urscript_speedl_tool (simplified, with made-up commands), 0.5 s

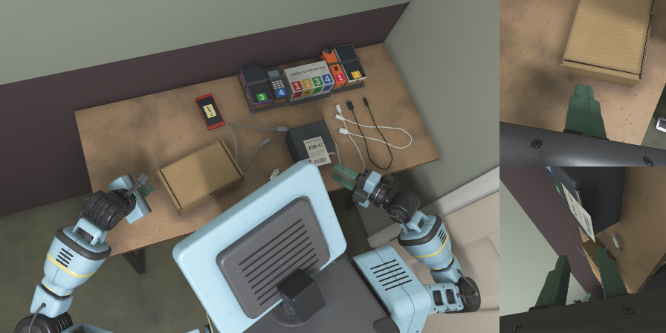R 405 1191 444, -78 29 56, 12 94 -33, 32. L -131 1168 363, 36 79 50, 54 26 -80, 0. Base. Camera 1302, 11 93 35, 99 -12 0

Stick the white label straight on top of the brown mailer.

right: speedl(in_tool([0.036, 0.018, 0.078, 0.00, -0.06, -0.01]), a=5)
right: rq_move(181)
left: speedl(in_tool([0.000, 0.000, 0.000, 0.00, 0.00, 0.00]), a=5)
left: rq_move(255)
set_base([0.000, 0.000, 0.000])
